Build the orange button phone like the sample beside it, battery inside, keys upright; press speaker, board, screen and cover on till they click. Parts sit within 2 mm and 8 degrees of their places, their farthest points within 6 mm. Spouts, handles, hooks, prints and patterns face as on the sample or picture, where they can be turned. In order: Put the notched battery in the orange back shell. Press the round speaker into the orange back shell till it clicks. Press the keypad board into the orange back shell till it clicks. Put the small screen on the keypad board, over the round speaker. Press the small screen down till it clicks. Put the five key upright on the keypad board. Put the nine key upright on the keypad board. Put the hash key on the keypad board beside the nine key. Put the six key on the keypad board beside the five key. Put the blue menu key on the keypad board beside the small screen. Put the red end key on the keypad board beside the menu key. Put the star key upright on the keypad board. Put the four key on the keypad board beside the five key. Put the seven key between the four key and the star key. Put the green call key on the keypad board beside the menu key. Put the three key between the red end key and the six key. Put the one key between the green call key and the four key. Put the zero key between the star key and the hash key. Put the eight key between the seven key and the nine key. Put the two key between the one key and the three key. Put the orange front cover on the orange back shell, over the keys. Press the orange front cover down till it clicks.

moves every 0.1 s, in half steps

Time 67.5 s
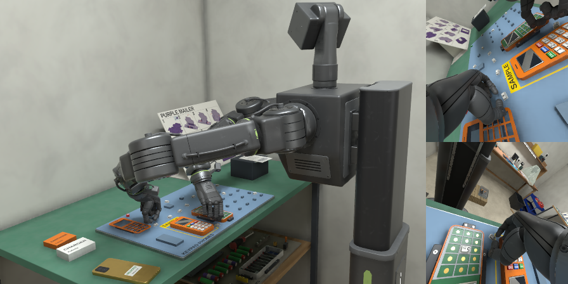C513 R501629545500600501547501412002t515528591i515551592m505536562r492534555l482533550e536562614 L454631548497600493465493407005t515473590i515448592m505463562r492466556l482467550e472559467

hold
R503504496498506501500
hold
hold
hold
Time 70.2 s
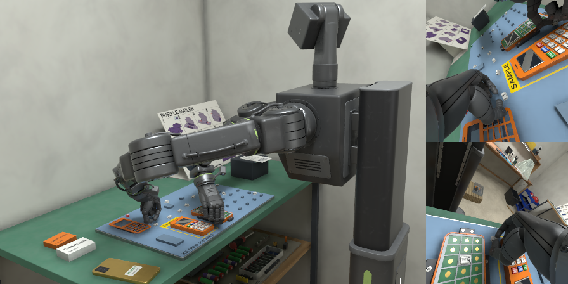C513 R503631544500600500541500409000t514530590i515547591m505536559r492534552l482533547e537565617 L454631548497600493465493407005t515473590i515448592m505463562r492466556l482467550e472559467

R538472590498422501500e509476524
R541492596500416500500e502462514
R530504572499436498500e493464499
R517508541e493470494
hold
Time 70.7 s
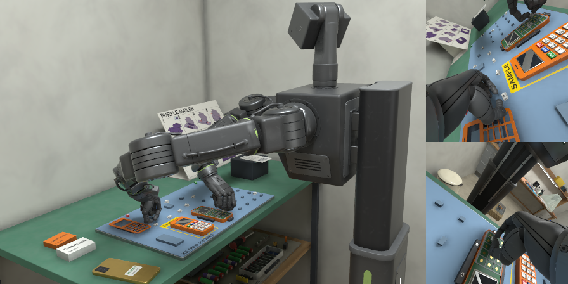C513 R509628559500600499577500437000t514530590i515547591m505536559r492534552l482533547e538559620 L454631548497600493465493407005t515473590i515448592m505463562r492466556l482467550e472559467

hold
hold
hold
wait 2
R504504500502498499500 L510502498
R504508500502496499500 L516508497
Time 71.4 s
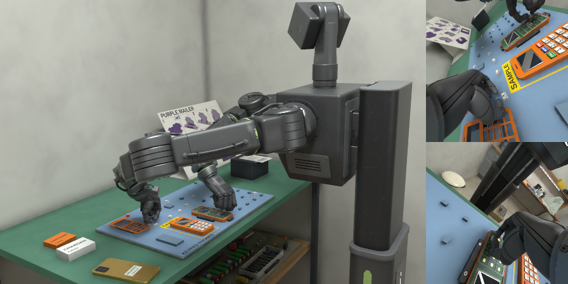C513 R509629560500600499579499438000t514530590i515547591m505536559r492534552l482533547e538558619 L454631548497600493465493407005t515473590i515448592m505463562r492466556l482467550e472559467

R504510500 L516510497
R504508500 L512508497
R503506501 L506504499
hold
hold
